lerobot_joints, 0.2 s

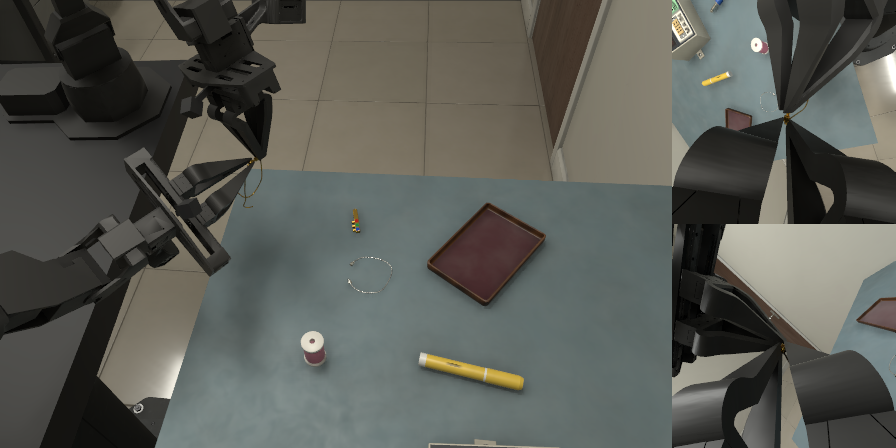R joints 66 38 84 33 -39 -176, 399 121 208, 70 72 4, 62 -57 -54, 4. L joints 44 12 83 -4 67 90, 416 143 219, 26 -17 -95, -67 68 -30, 4. Camera 556 -312 633, -9 63 -77, 100 6 -7
{"right_j1.pos": 66.2, "right_j2.pos": 38.2, "right_j3.pos": 83.8, "right_j4.pos": 33.4, "right_j5.pos": -39.1, "right_j6.pos": -175.5, "right_grip.pos": 6, "left_j1.pos": 44.0, "left_j2.pos": 12.3, "left_j3.pos": 83.1, "left_j4.pos": -3.8, "left_j5.pos": 66.9, "left_j6.pos": 90.2, "left_grip.pos": 6}

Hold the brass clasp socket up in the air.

{"right_j1.pos": 66.2, "right_j2.pos": 38.2, "right_j3.pos": 83.8, "right_j4.pos": 33.4, "right_j5.pos": -39.1, "right_j6.pos": -175.5, "right_grip.pos": 0, "left_j1.pos": 44.0, "left_j2.pos": 12.3, "left_j3.pos": 83.1, "left_j4.pos": -3.8, "left_j5.pos": 66.9, "left_j6.pos": 90.2, "left_grip.pos": 1}
